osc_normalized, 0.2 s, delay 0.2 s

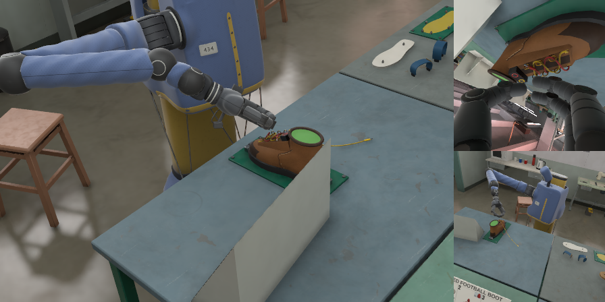R 728 -147 954, 46 69 -56, -88 27 -39, 7, tips 0 -16 159, 15 14 160, -15 14 160. Base. Camera 1942 -880 1911, -73 35 -59, 49 87 -9

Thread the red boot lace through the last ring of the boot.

[-0.002, -0.004, 0.002, -0.006, -0.004, 0.020, 0.91, 0.000, 0.000, 0.000, 0.000, 0.000, 0.000, 0.000, 0.000, 0.000, 0.000, 0.000, 0.000]
